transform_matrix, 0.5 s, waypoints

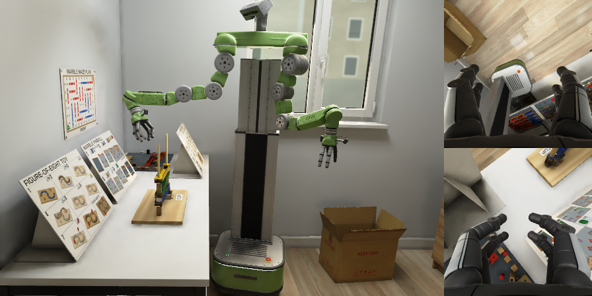R 261 -599 987, 24 48 -84, 90 -44 1, 36, tips 18 -26 147, 18 26 146, -18 26 147, -18 -26 147. L 241 395 922, 1 0 -100, 91 -41 0, 126, tips 18 74 147, 18 -74 147, -18 -74 147, -18 74 147. Base. Camera 1963 118 1350, -96 -16 -22, -17 98 4
right matrix: 0.367 0.899 0.240 0.261 0.760 -0.439 0.479 -0.599 0.536 0.007 -0.844 0.987; gripper: 0.036; thumb: 0.018 -0.026 0.147; index: 0.018 0.026 0.146; middle: -0.018 0.026 0.147; ring: -0.018 -0.026 0.147
left matrix: 0.405 0.914 0.006 0.241 0.914 -0.405 0.004 0.395 0.006 0.004 -1.000 0.922; gripper: 0.126; thumb: 0.018 0.074 0.147; index: 0.018 -0.074 0.147; middle: -0.018 -0.074 0.147; ring: -0.018 0.074 0.147
base: 0.000 0.000 0.000

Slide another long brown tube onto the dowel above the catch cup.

right matrix: 0.370 0.899 0.235 0.267 0.762 -0.439 0.476 -0.594 0.531 0.003 -0.847 0.988; thumb: 0.018 -0.025 0.146; index: 0.018 0.026 0.147
left matrix: 0.405 0.914 -0.002 0.247 0.914 -0.405 0.000 0.398 -0.001 -0.002 -1.000 0.920
base: 0.028 0.018 -0.090
